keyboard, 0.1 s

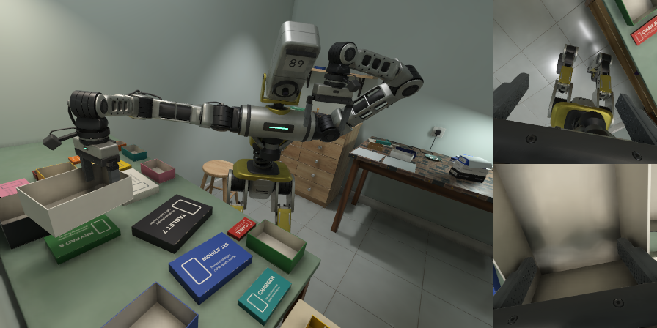R -350 352 554, 0 100 0, -87 0 49, 102. L 271 172 743, 0 100 0, -100 0 -5, 110. Base. Camera 526, 5 41 91, 99 -11 0

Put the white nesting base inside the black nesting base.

R> z3 B 0 0 -0.6
